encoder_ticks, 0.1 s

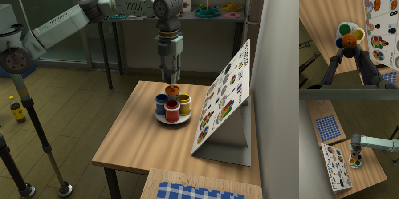R joints -31 111 91 72 69 95 -102, 820 -68 204, 0 0 -100, 87 -50 0, 32. Torso joints 619. Camera 822 -896 662, -8 83 -56, 100 5 -7
1690,3313,3088,2873,2837,3129,890,32,619

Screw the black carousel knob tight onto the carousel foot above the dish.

1686,3307,3093,2862,2841,3128,906,22,619
